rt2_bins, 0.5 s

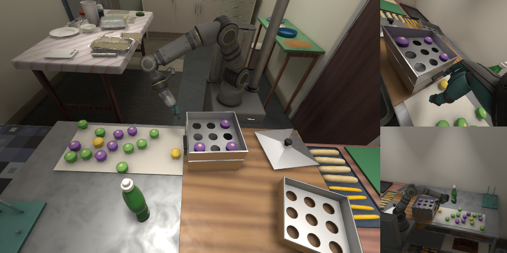R 310 -287 1049, -11 25 -96, 91 42 0, 37, tips 13 5 104, 12 74 105, 5 37 62. Base. Camera 864 -237 1554, -69 2 -73, -2 100 4

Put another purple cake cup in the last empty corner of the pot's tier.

0 124 37 104 100 118 82 137 128 128 128 128 128 128 128 128 128 128 128 128
